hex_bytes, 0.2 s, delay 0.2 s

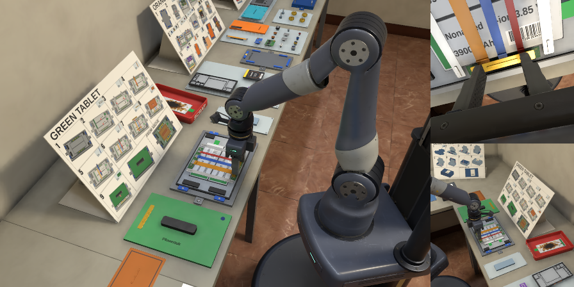R 68 860 839, 1 100 0, 34 0 94, 46. Camera 1673, 0 68 73, 100 0 0

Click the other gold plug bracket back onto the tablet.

86D77474C8008008008EE
